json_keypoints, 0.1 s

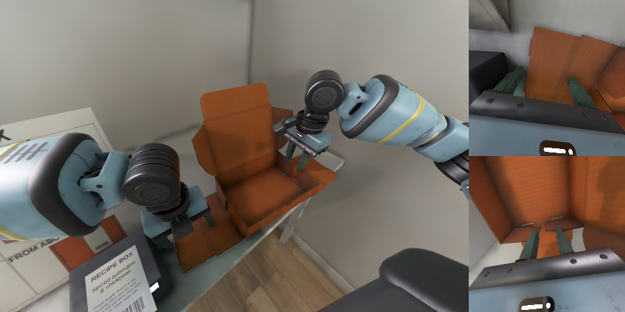R 502 -309 76, 6 1 -100, 97 22 6, 33. L 425 20 15, 1 -6 -100, 21 -98 6, 89. Base. Head -19 40. Camera 234 -27 391, 72 -25 -65, -33 -94 0
{"right": {"points": [494.2, -309.7, 195.9, 475.7, -314.7, 74.5, 527.6, -302.8, 77.8]}, "left": {"points": [423.0, 26.5, 134.9, 436.1, -33.6, 18.2, 413.4, 73.2, 11.9]}, "base": [0.0, 0.0, 0.000], "head": [-0.334, 0.706]}

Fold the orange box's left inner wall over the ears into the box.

{"right": {"points": [498.2, -310.0, 179.4, 475.0, -315.4, 58.4, 530.6, -302.8, 60.7]}, "left": {"points": [425.7, 24.7, 127.9, 438.7, -37.5, 12.3, 416.3, 69.4, 4.2]}, "base": [-0.1, 0.0, 0.000]}
